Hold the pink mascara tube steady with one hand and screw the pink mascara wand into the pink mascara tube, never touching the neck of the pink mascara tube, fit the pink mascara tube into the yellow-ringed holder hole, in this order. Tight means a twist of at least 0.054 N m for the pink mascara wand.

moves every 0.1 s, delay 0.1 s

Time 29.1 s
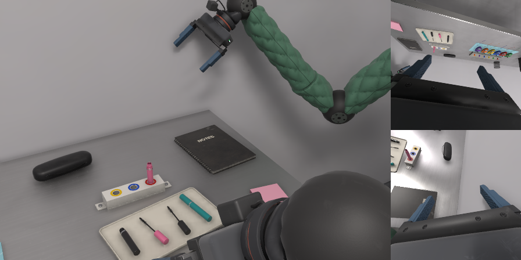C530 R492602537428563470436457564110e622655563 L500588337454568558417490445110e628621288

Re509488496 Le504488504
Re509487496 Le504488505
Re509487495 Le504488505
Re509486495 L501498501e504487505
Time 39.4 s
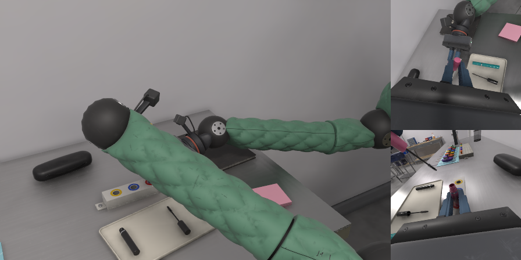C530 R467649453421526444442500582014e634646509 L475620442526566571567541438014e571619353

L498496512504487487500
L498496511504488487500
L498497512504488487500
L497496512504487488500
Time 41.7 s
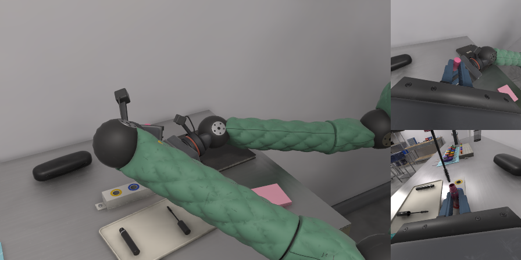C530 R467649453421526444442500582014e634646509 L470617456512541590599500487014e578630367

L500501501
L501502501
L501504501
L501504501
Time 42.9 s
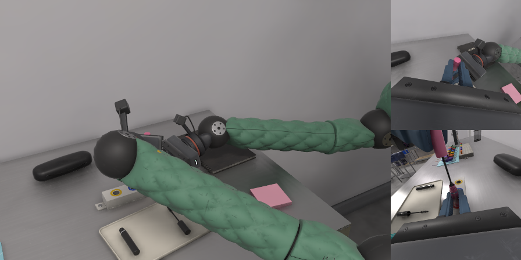C530 R467649453421526444442500582014e634646509 L470624456512541590599500487014e580631367

L502504501
L502503501
L501503500
L501504500
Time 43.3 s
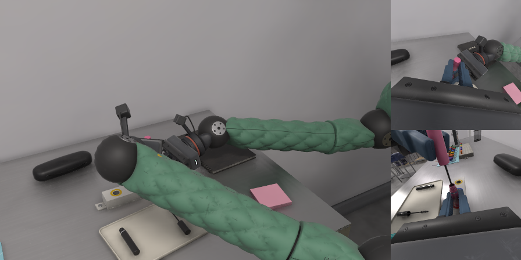C530 R467649453421526444442500582014e634646509 L470626456512541590599500487014e580632367

L501504501
L502504501
L502504501e498501507
L501504501
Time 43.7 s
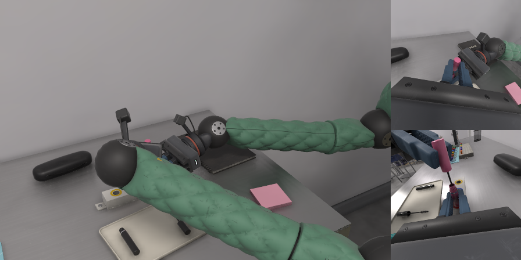C530 R467649453421526444442500582014e634646509 L470628456512541590599500487014e581632367

L501503501
L501504500
L502504500
L502504501
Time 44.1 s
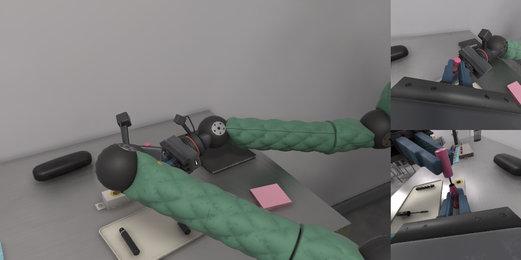C530 R467649453421526444442500582014e634646509 L470631456512541590599500487014e581633368

L501504501
L501504501
L501504501
L502504501
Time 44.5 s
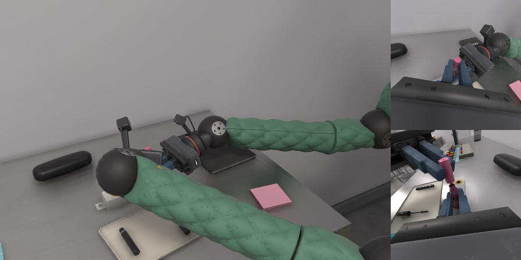C530 R467649453421526444442500582014e634646509 L470633456512541590599500487014e582633368

L502503501
L501503500
L501502500
L501502501
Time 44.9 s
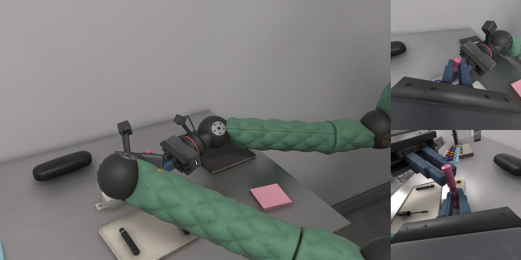C530 R467649453421526444442500582014e634646509 L470636456512541590599500487014e582633368

L501501501
L501501501
hold
L501499501
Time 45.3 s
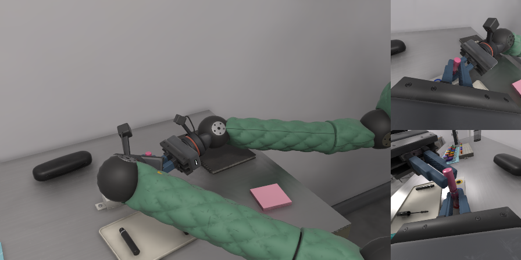C530 R467649453421526444442500582014e634646509 L470637456512541590599500487014e582633368

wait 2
L501499501500499500512
hold
L502499501500500501500
hold
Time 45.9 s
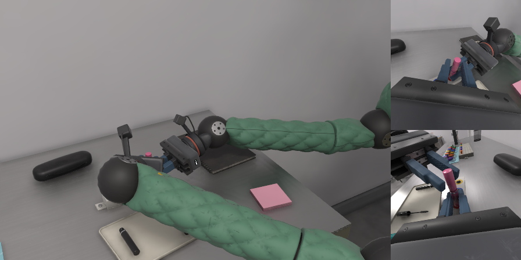C530 R467649453421526444442500582014e634646509 L470637456512541591599500487026e583634368

L501498500497500501500
L501498500491500501500
L501498500486500502500
L501499500483500502500e485488494
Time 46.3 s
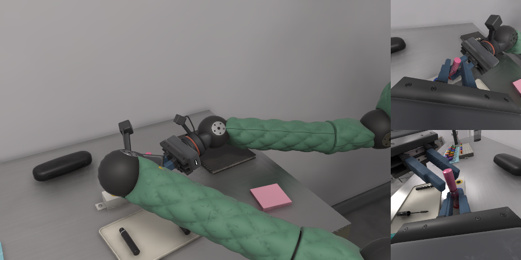C530 R467649453421526444442500582014e634646509 L470638456511549587599500487026e582633367

L501499500482500502500
L501499501481500503500
L501499500482500503500
L501498501482500503500
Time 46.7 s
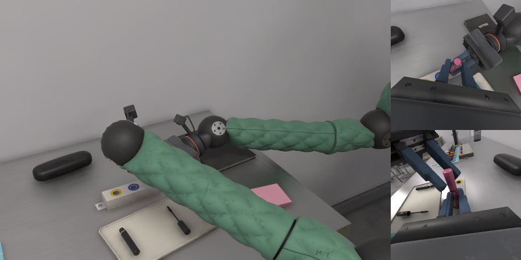C530 R467649453421526444442500582014e634646509 L470638456509571570599500487026e576627362

L502499500481500502500
L501498500482499502500
L501498500482500503500
L502498500482500503500e481486508
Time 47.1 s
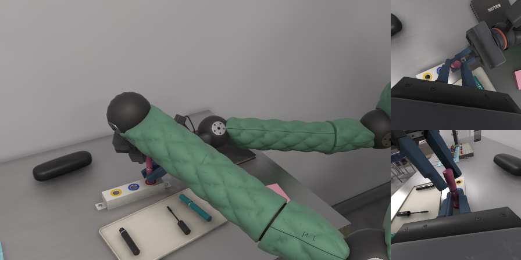C530 R467649453421526444442500582014e634646509 L470638456506587549599500488026e569621360

L501499500482500502500
L502499500481500502500
L501498500482500503500
L501498500483500503500
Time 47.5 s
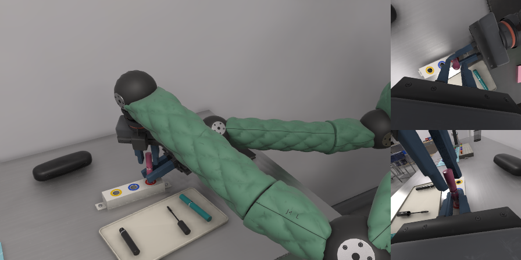C530 R467649453421526444442500582014e634646509 L470638455503597523599500487026e562615362

L501498500485500502500e479479505
L501498500488500501500e477474499
L501498499491500501500e483480499
hold
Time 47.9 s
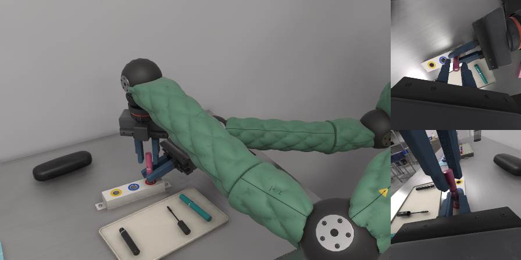C530 R467649453421526444442500582014e634646509 L469639455500600502599500487026e554607362

hold
hold
hold
L501498502
L501498502500500500495
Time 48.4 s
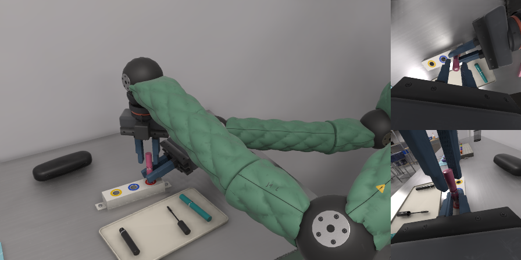C530 R467649453421526444442500582014e634646509 L470639455500600500599500487026e552605362

hold
L501498501500500500495
hold
L501498500500500500495
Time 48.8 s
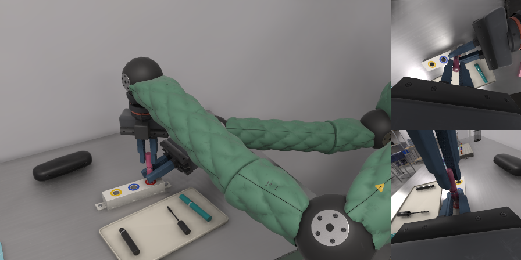C530 R467649453421526444442500582014e634646509 L469638455500600500599500487016e552605362

hold
L501498501500503500500
L501498501500522501500
L502498501500542501496
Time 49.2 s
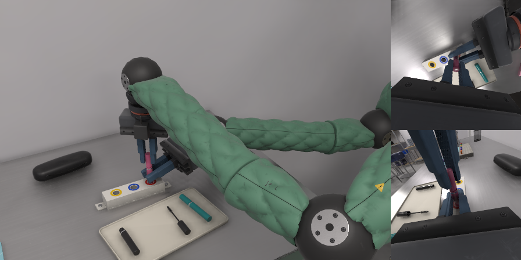C530 R467649453421526444442500582014e634646509 L469638455500600500598500481014e552605362

L502498500500551500505
L501498500499552500500
L501498500499553500500
L501498500500553500500
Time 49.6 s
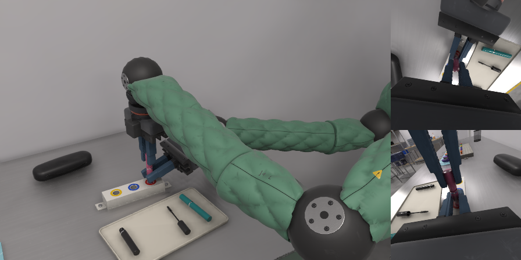C530 R467649453421526444442500582014e634646509 L469638455500600500558500419014e548597357

R502498501 L502498500500553501500
L502498500500553501500
L501498500499553501500
L501498500499552500500e492487501
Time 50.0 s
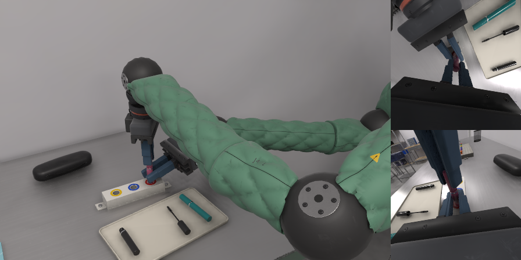C530 R467649453421526444442500582014e634646509 L469639456500600501481501402014e544588353

L501498500500552500500
L501498500500553501500
L501498500500554501500
L501498500499552500500
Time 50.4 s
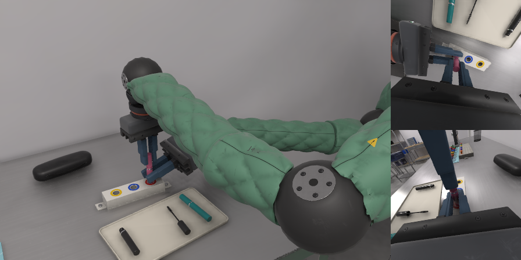C530 R467649453421526444442500582014e634646509 L470639456500600500416500446014e541582351

L501498500499552500500
L501498500500553500500
L501498500500554500500
L501498500500552501500
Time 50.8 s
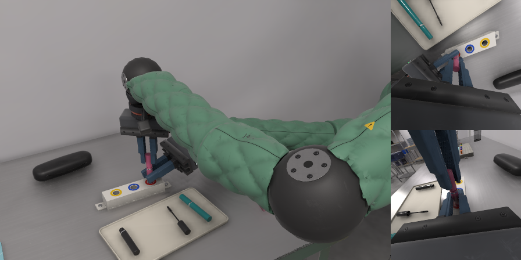C530 R467649453421526444442500582014e634646509 L470639456500600500403500523014e539576350

L501498500500552501500
L501498500499552500500
L500498500499553500500
L500498500500552500500e496495505
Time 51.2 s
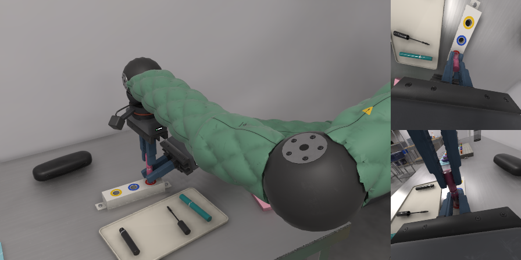C530 R467649453421526444442500582014e634646509 L470639456500600500448500586014e536570349

L501498500500553500500
L501498500500553501500
L501498500500552501500
L500498500499549500500
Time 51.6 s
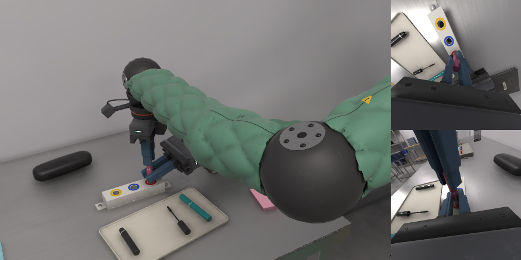C530 R467649453421526444442500582014e634646509 L470639455500600501526499596014e535566348

L500498501499530500500
hold
hold
L501498500500500501500
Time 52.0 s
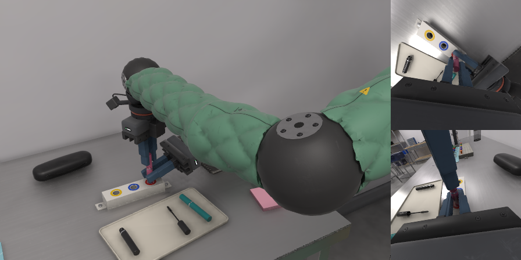C530 R467649453421526444442500582014e634646509 L470639455500600500559500581014e534563348

hold
L501498500500499500510
hold
L500498500499496501500
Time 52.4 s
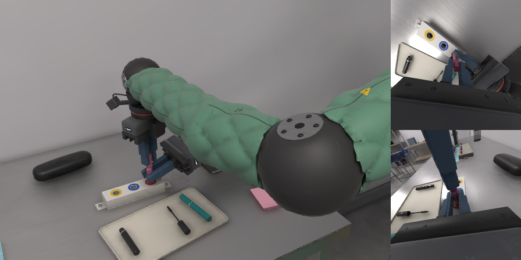C530 R467649453421526444442500582014e634646509 L470639455500600501559499580014e534563348

L500498500499479501500
L502498500500460500500
L502498500500450500500
L501498501500449500500
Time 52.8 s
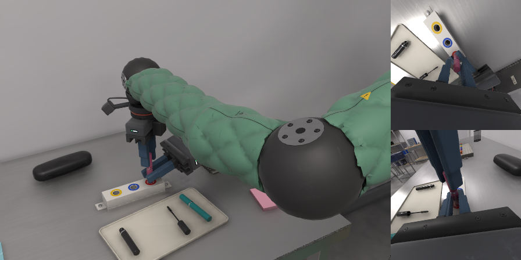C530 R467649453421526444442500582014e635646509 L469638455500600500523500597024e535565348

L502499501500449500500
L502498501500449501500
L501498501500450501500
L501498501500449500500
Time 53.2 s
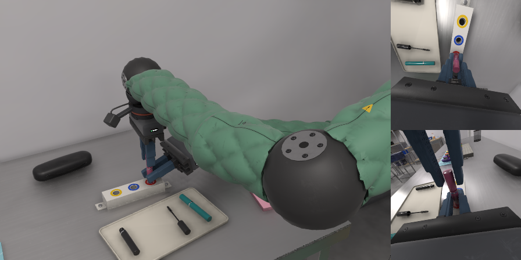C530 R467649453421526444442500582014e635646509 L469638455500600500448500585024e536569348

L501498500500450500500
L502499501500450501500
L501498501500450501500
L502499501500449500500e505518509
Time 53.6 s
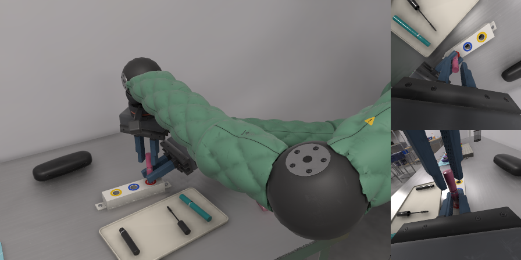C530 R467649453421526444442500582014e635646509 L469638455500600500403500525024e538573349

L502499501500450500500
L502498501500449500500
L501498500500450501500
L501499500500449501500
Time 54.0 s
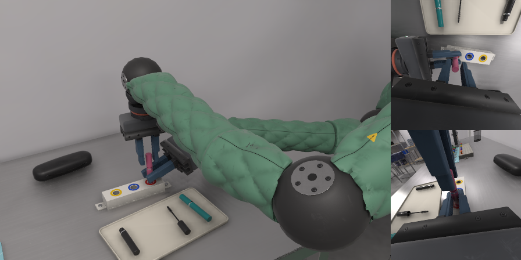C530 R467649453421526444442500582014e635646509 L469638455500600500413500451024e540580350

L501498501500449500500
L501498501500451500500
L502499501500451500500
L502498501500449500500
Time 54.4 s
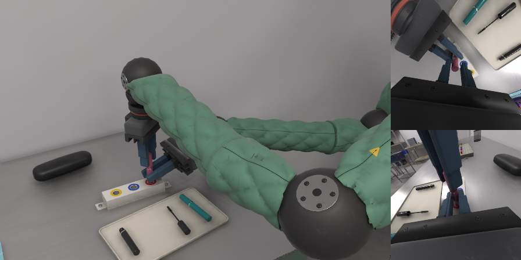C530 R467649453421526444442500582014e635646509 L469638455500600501471501404024e543586352

L501498501499449500500e506519513
L501498500499449500500
L502499501500450500500
L501498501500450501500
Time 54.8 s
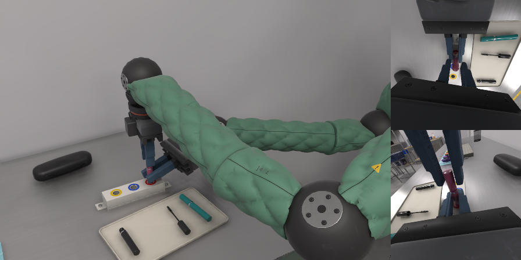C530 R467649453421526444442500582014e634647509 L469638455500600500547500411024e546593355

L501499501500450501500
L502499501499450500500
L501498500499450500500
L501499501500453500500e509519519
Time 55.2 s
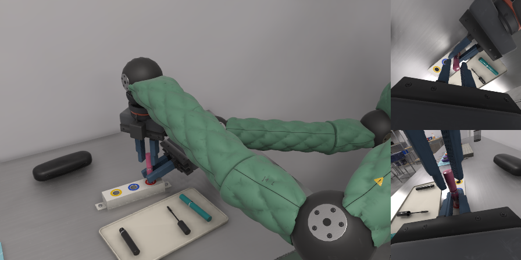C530 R467649453421526444442500582014e634646509 L469638455500600500595500468024e550600359

L501498501500471500500
L502499501
L501498500500499501500
L502499500500500501495
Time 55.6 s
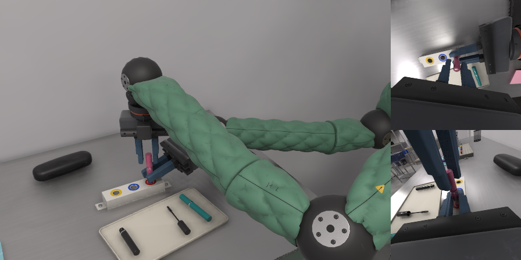C530 R467649453421526444442500582014e634646509 L469639455500600500600500503024e553606363

hold
L501498501
L501498501500500500495
hold
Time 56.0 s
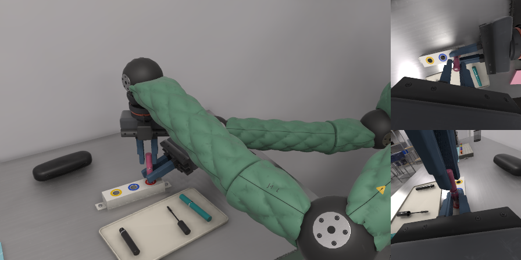C530 R467649453421526444442500582014e634646509 L469639455499600500600501503015e553606362

L501498500500500500496
hold
L501498500500500500496
L501498501499504500505
L501498501499522500500
L501498501500542501500
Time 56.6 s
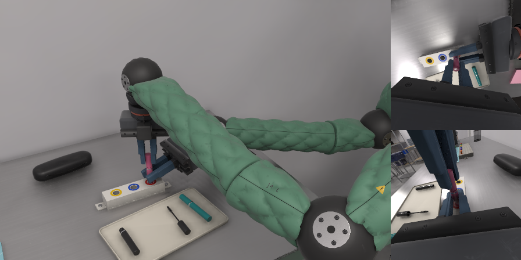C530 R467649453421526444442500582014e634646509 L469639455500600500600500501014e553605362

L501498500500550501500
L501498500500552500500
L501498500499553500500
L501498500499552501500
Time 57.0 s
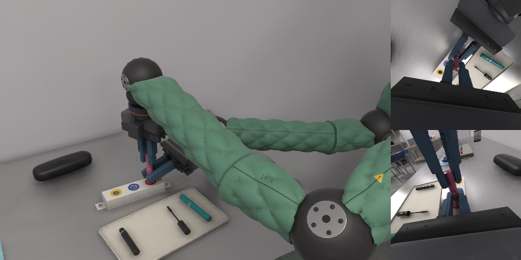C530 R467649453421526444442500582014e634646509 L469639455500600501577500436014e548597357

L502498500500552501500
L502498500500552500500e491486499
L502498500499553500500
L502498500499553500500
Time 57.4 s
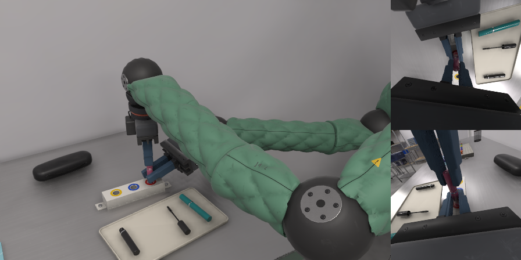C530 R467649453421526444442500581014e635646509 L469639455500600501508501400014e545590353

L501498500499553500500
L501498500499552500500
L501498499500553500500
L502498499500553500500
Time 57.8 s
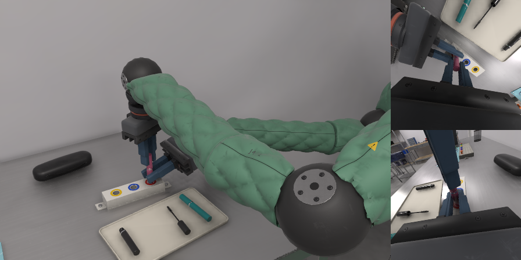C530 R467649453421526444442500581014e634646509 L469639455500600500435500424014e541583351

L501498499499552501500
L501498499499553501500
L501498499499552500500
L501498499499553500500
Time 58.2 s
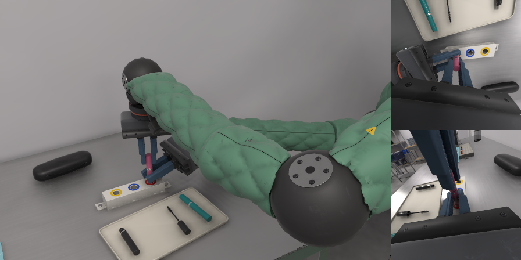C530 R467649453421526444442500581014e634646509 L470639456500600501400500494014e539576349

L500498499499553501500
L500498499499553501500e495493505
L500498499499553501500
L500498499499552501500
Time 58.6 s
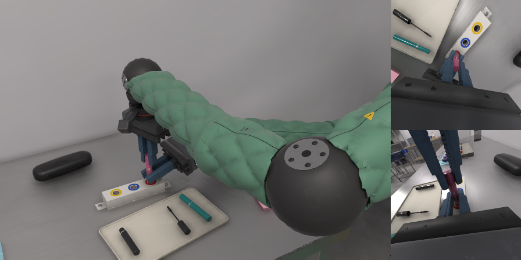C530 R467649453421526444442500582014e634646509 L470639455500600501427499568014e537571348

L500498499499553501500
L500498499499552501500
L500498500499552501500
L500498500499553501500
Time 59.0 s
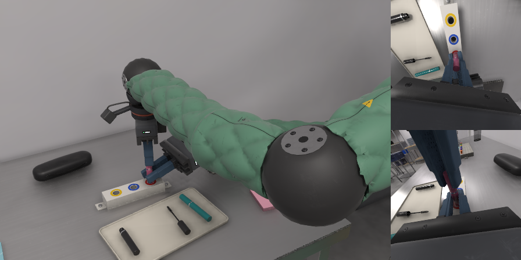C530 R467649453421526444442500582014e634646509 L470639455500600501497499600014e536567348

L500498500499553500500
L500498500499548501500
L500498500499531501500
hold
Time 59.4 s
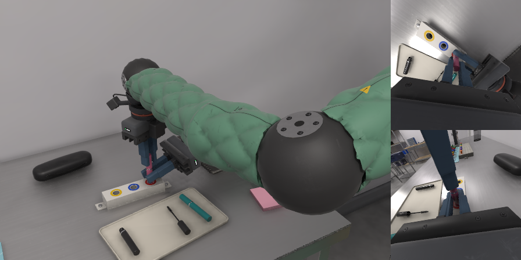C530 R467649453421526444442500582014e634646509 L470639455500600500568500573014e534562348

hold
hold
L500498500500500501510
hold
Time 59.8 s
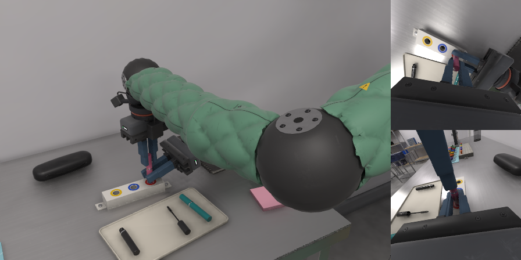C530 R467649453421526444442500582014e634646509 L470639455500600500575500567014e534562348

L500498501
hold
L501498501499489500500
L501498501500471500500
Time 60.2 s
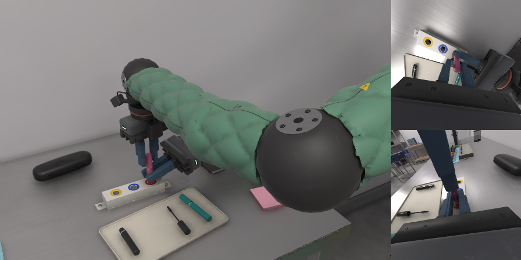C530 R467649453421526444442500582014e635646509 L469639455500600500573500568024e534562348

L502499501500459500500
L502499500500456500500
L501498500500455500500
L501497501500455500500
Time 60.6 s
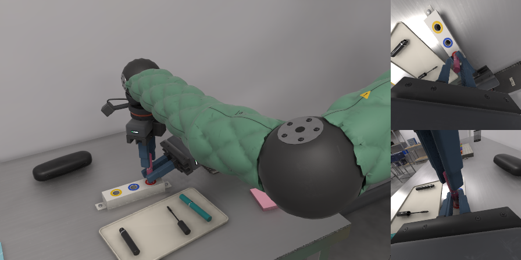C530 R467649453421526444442500582014e635646509 L469639455500600500521500598024e535565348

L502499501500455500500
L502498501500454501500
L501498500500455501500
L501498501500454500500
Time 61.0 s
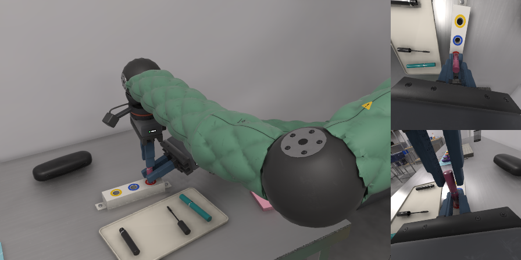C530 R467649453421526444442500582014e635646509 L469639455500600500454500589024e536568348

L501499501500455500500e503515508
L502498501500455500500
L502499500500465500500
L501498501500483501500
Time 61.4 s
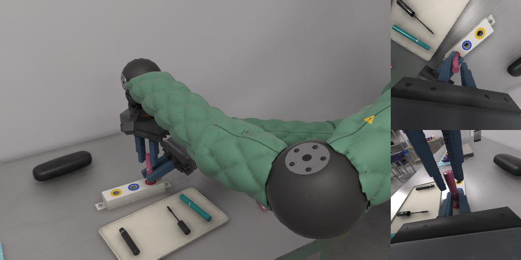C530 R467649453421526444442500582014e635646509 L469639455500600500409500541024e538573349

hold
hold
L501498501500501500495
hold
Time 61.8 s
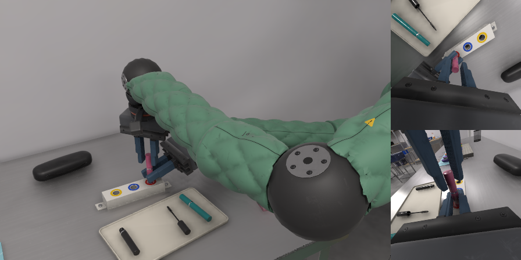C530 R467649453421526444442500582014e635646509 L469639455499600500406499533024e538574349

hold
L502498500
L502498500500500500495
hold
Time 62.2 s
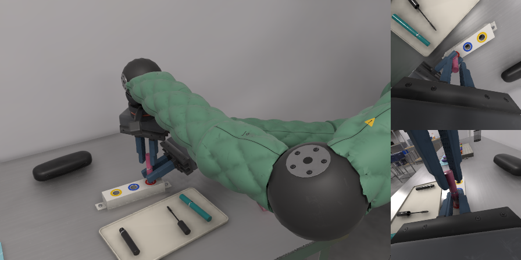C530 R467649453421526444442500582014e635646509 L469639455500600500406500534014e538574349

L501498501500500500496
hold
L501498501500511500496
L501499501500530500505
